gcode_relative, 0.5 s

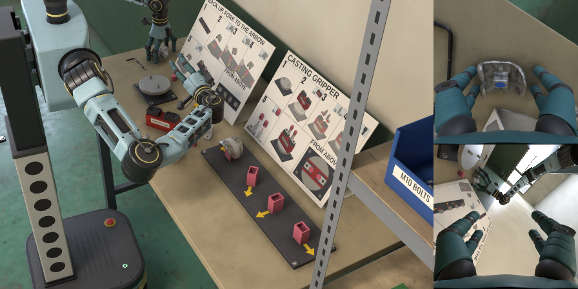R 410 -95 1090, -1 100 1, -64 -1 77, 83, tips 19 -50 131, 19 50 131, -19 50 131, -19 -50 131. L 454 320 899, 0 0 -100, 85 53 0, 90, tips 19 52 131, 19 -54 131, -19 -54 131, -19 53 132. Base. Camera -111 -1570 2116, 30 70 -65, 93 -37 3

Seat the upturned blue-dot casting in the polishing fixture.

T2 G91 G1 X-8.5 Y-0.9 Z6.5 A-0.5 B0.0 C-1.2 S77.3
T2 M100 (thumb) 0.0 -6.5 -0.3
T2 M100 (index) 0.0 8.2 0.3
T2 M100 (middle) 0.0 6.5 -0.1
T2 M100 (ring) 0.0 -6.1 -0.3
